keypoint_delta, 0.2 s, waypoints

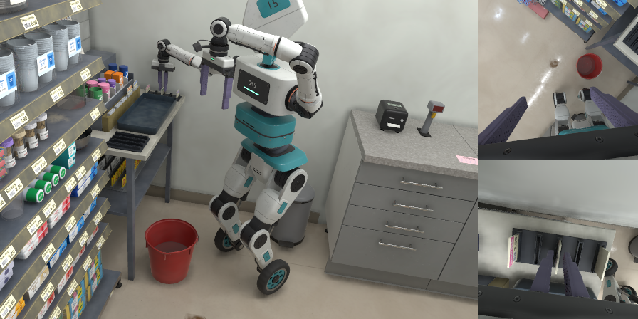R -348 903 2350, 0 100 0, 99 0 -11, 20. L -25 571 1444, 0 100 0, -62 0 78, 128. Base. Camera 952, 6 49 87, 99 -12 0

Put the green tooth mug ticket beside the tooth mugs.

R500509499500500502500500502 L500500500 B500500500
